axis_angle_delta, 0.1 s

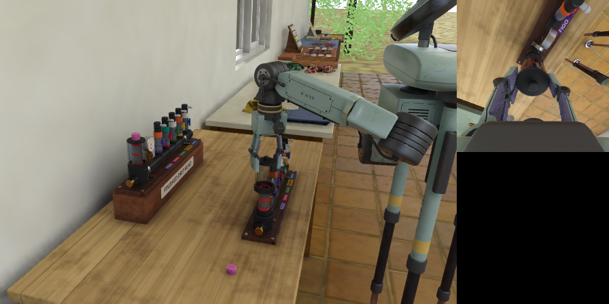R 565 148 1023, 0 0 -100, -93 -37 0, 54. Base. Camera 559 1189 1459, 10 -93 -36, -99 -12 2

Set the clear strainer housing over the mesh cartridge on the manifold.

position: 0.0 0.0 -3.2; rotation: -0.37 -0.83 -0.42 0.1; gripper: 4.3
base: 0.0 0.0 0.0
